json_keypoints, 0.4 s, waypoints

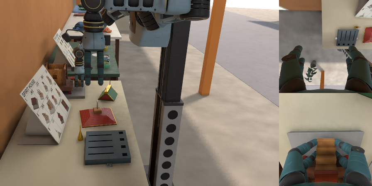R 402 -439 801, -1 0 -100, -2 100 0, 37, tips 19 -25 130, 19 28 131, -19 27 131, -19 -26 131. L 304 505 1216, 0 0 -100, 0 -100 0, 112, tips 19 66 131, 19 -66 131, -19 -66 131, -19 66 131. Base. Camera 305 1296 1500, -17 -90 -40, -99 16 6
{"right": {"points": [402.9, -439.5, 920.7, 402.5, -467.6, 800.6, 401.5, -410.9, 800.7], "thumb": [18.8, -24.9, 129.8], "index": [18.6, 28.0, 130.6], "middle": [-18.6, 27.3, 130.7], "ring": [-18.6, -25.7, 130.5]}, "left": {"points": [304.1, 505.2, 1335.8, 303.8, 439.2, 1215.9, 303.8, 570.9, 1215.8], "thumb": [18.6, 66.1, 131.0], "index": [18.6, -66.2, 131.0], "middle": [-18.6, -66.2, 131.0], "ring": [-18.6, 66.2, 131.0]}, "base": [0.0, 0.0, 0.000]}

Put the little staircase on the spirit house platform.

{"right": {"points": [409.9, -440.9, 913.8, 410.5, -460.8, 793.7, 408.9, -419.1, 794.0], "thumb": [18.7, 6.6, 114.6], "index": [18.6, -20.5, 102.7], "middle": [-18.6, -20.3, 101.8], "ring": [-18.6, 20.7, 101.9]}, "left": {"points": [303.8, 504.9, 1336.0, 303.6, 439.0, 1216.1, 303.6, 570.7, 1216.0]}}
